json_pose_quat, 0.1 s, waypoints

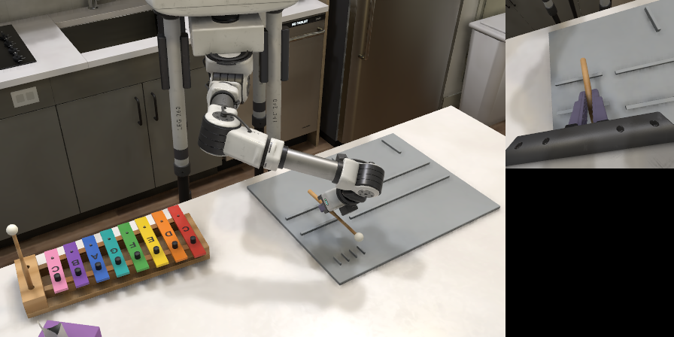R 606 206 64, -58 -24 -78, -37 93 -1, 10. Base. Camera 1741 -162 1041, -80 12 -59, 15 99 0
{"arm": {"position": [0.606, 0.206, 0.064], "rotation": [0.323, 0.179, -0.927, 0.066], "gripper": 0.010}, "base": [0.000, 0.000, 0.000]}

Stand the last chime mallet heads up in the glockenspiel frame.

{"arm": {"position": [0.616, 0.142, 0.089], "rotation": [0.235, 0.126, -0.963, 0.039], "gripper": 0.000}, "base": [0.000, -0.001, 0.000]}
